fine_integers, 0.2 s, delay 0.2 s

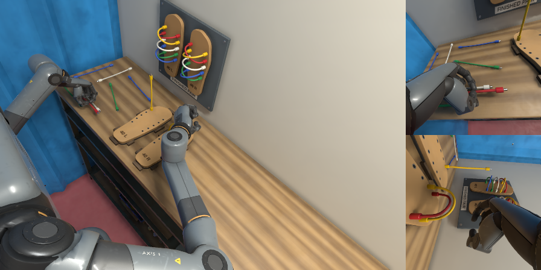R 631 4 136, 86 -1 -50, 19 93 30, 8, tips 17 29 108, 25 64 109, 6 44 75, -13 40 67. L 388 386 27, 2 -34 -94, -90 -41 13, 0, tips 18 -38 109, 24 -52 110, 6 -44 66, -13 -41 58. Base. Camera 166 -424 779, 51 42 -75, 75 -65 15
63061,449,13631,3905,20692,2075,825,1742,2917,10788,2549,6388,10920,560,4397,7510,-1313,4044,6654,38814,38600,2657,24066,-15159,2879,0,1783,-3839,10879,2434,-5206,11021,560,-4427,6585,-1337,-4109,5806,0,0,0

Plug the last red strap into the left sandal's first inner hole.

63059,449,13622,3905,20693,2076,853,1711,2826,10723,2544,6470,10848,560,4385,7467,-1324,4066,6655,41181,39013,6748,24068,-15162,2878,0,2328,-6654,8654,2234,-2495,8400,560,-4528,6338,-1333,-4190,5691,-10,1,0
